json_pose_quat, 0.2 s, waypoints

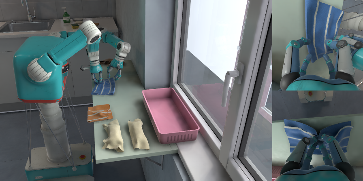R 337 26 44, 9 -2 -100, 74 67 5, 0, tips 0 -6 124, 10 0 124, 0 6 125, -6 0 123. L 433 21 78, -38 2 -92, -69 -67 27, 52, tips 0 33 123, 33 0 123, 0 -33 123, -33 0 123. Base. Camera 376 -1494 768, 12 88 -47, 99 -15 -1
{"right": {"position": [0.337, 0.026, 0.044], "rotation": [0.043, 0.405, 0.913, 0.010], "gripper": 0.000, "thumb": [0.000, -0.006, 0.124], "index": [0.010, 0.000, 0.124], "middle": [0.000, 0.006, 0.125], "ring": [-0.006, 0.000, 0.123]}, "left": {"position": [0.433, 0.021, 0.078], "rotation": [0.071, 0.896, -0.399, -0.181], "gripper": 0.052, "thumb": [0.000, 0.033, 0.123], "index": [0.033, 0.000, 0.123], "middle": [0.000, -0.033, 0.123], "ring": [-0.033, 0.000, 0.123]}, "base": [0.000, 0.000, 0.000]}

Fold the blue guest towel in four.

{"right": {"thumb": [0.000, 0.019, 0.107], "index": [-0.023, 0.000, 0.098], "middle": [0.000, -0.027, 0.096], "ring": [0.026, 0.000, 0.098]}, "left": {"position": [0.427, 0.023, 0.070], "gripper": 0.064, "thumb": [0.000, 0.039, 0.123], "index": [0.038, 0.000, 0.123], "middle": [0.000, -0.039, 0.123], "ring": [-0.039, 0.000, 0.123]}}
